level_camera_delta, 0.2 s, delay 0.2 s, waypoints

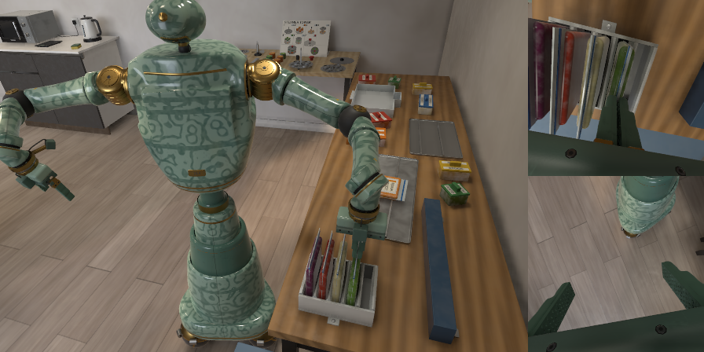R -666 608 883, 16 94 31, 89 0 -46, 110. L 198 669 642, -1 100 -1, 95 1 -31, 2. Base. Camera 1702, -3 55 83, 100 6 0

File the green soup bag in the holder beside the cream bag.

R500500500499500500500 L501500500501500500512 B500500499
